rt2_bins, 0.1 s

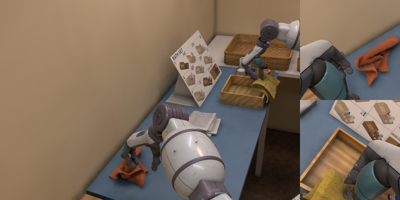R 495 -596 918, -34 1 -94, 94 -3 -34, 3, tips 18 37 154, 26 61 154, 5 61 155. L 759 193 940, 0 0 -100, -100 0 0, 52, tips 21 -22 153, 30 -94 155, 6 -94 155. Camera 343 943 1693, 38 -77 -50, -91 -40 -8

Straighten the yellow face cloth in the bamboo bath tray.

0 129 128 127 128 128 128 255 128 128 128 128 128 128 128 128 128 128 128 128 128 128 128 144 128 128 128 128 128 128 128 128 128
